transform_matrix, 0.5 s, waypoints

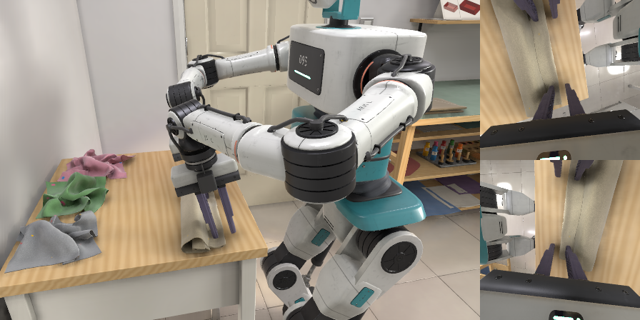R 369 -4 820, -24 0 -97, 97 -6 -24, 28. L 371 163 820, -24 0 -97, -97 5 24, 28. Base. Camera 470 790 1270, -19 -89 -41, -98 21 0
right matrix: 0.057 0.970 -0.238 0.369 0.998 -0.058 0.002 -0.004 -0.012 -0.237 -0.971 0.820; gripper: 0.028
left matrix: -0.053 -0.970 -0.236 0.371 -0.999 0.055 0.001 0.163 0.012 0.236 -0.972 0.820; gripper: 0.028
base: 0.000 0.000 0.000

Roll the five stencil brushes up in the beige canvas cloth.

right matrix: 0.057 0.969 -0.242 0.352 0.998 -0.059 0.000 -0.005 -0.015 -0.241 -0.970 0.818
left matrix: -0.053 -0.969 -0.240 0.355 -0.999 0.055 0.001 0.165 0.012 0.239 -0.971 0.818
